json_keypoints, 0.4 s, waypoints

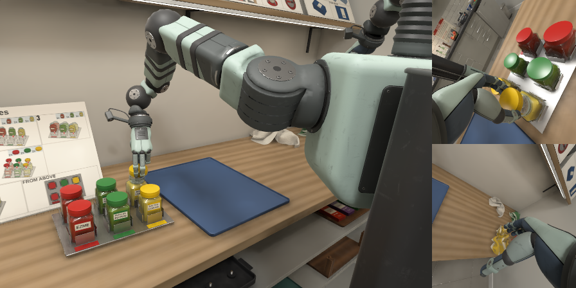R 461 -102 396, 0 0 -100, 100 0 0, 81, tips 13 -10 103, 18 89 104, 3 90 105, -11 90 102. L 363 494 122, 12 2 -99, 95 28 12, 45, tips 12 -8 104, 20 -66 105, 5 -66 105, -8 -36 47. Base. Camera -428 333 485, 94 -6 -33, -4 -100 7
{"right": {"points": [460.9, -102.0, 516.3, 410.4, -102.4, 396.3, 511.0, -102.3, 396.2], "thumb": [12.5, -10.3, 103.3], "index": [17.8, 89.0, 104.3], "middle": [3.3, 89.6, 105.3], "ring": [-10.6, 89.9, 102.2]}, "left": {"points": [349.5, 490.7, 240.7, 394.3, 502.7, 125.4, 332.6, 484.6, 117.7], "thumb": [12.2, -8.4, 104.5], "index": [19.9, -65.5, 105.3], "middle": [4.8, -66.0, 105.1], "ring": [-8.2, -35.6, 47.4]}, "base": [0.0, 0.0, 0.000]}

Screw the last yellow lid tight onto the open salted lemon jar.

{"right": {"points": [461.9, -102.9, 515.8, 411.5, -103.1, 395.8, 512.1, -103.1, 395.7]}, "left": {"points": [349.1, 492.2, 224.0, 392.6, 504.1, 110.0, 345.5, 490.3, 101.5], "thumb": [13.6, -26.5, 102.4], "index": [18.9, -56.1, 104.1], "middle": [4.8, -56.8, 103.0], "ring": [-8.1, -34.8, 48.0]}, "base": [0.1, 0.0, 0.000]}
